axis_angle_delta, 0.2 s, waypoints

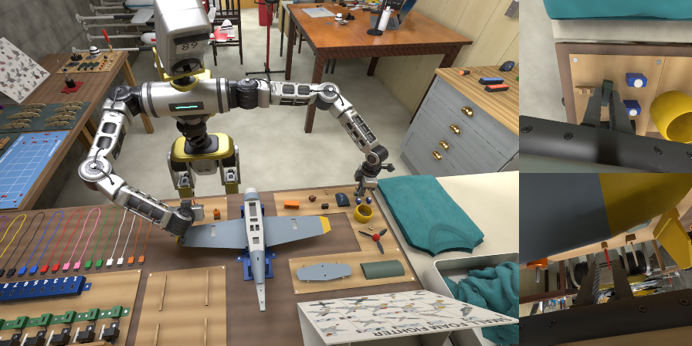R 316 -27 64, -77 1 -64, -2 -100 0, 20. L 293 667 23, 0 0 -100, 98 -22 1, 13. Base. Camera 913 159 851, -68 8 -72, 12 99 0

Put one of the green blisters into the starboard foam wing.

right position: 0.0 0.0 0.0
left position: 0.4 -0.8 3.0; rotation: 0.00 0.00 -1.00 2.0; gripper: 0.0
base: 0.0 0.0 0.0
